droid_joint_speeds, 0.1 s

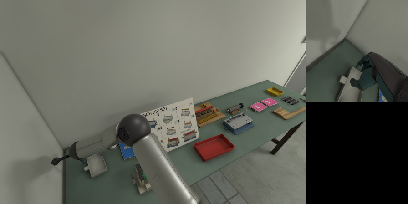R joints -33 64 29 72 -83 33 80, 525 492 89, 0 0 -100, 90 43 0, 23, tips 15 20 124, 15 73 125, 6 44 75, -10 40 66, -21 39 60. Torso joints 767. Base. Camera 29 148 846, 79 -8 -61, -10 -100 0

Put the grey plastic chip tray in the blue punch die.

[-0.02, 0.08, 0.02, 0.09, -0.29, 0.00, 0.31, 0.76, 0.000, 0.000, 0.000, 0.000, 0.000, 0.000, 0.000, 0.000, 0.000, 0.000, 0.000, 0.000, 0.000, 0.000, 0.000, 0.005, 0.000, 0.000, 0.00]
